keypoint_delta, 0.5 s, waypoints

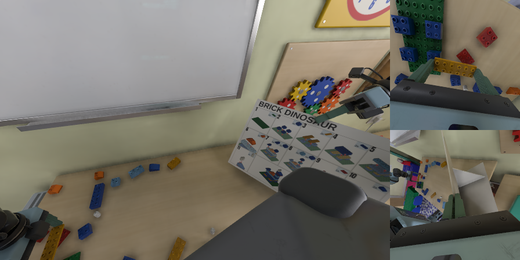R 400 244 340, -72 68 10, 56 50 67, 3. L -433 507 75, 0 100 0, -35 0 94, 95. Base. Camera 564, 0 65 76, 100 0 0

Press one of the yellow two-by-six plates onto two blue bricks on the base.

R501500500501501502496497496 L529505420495499488504499513 B500500500
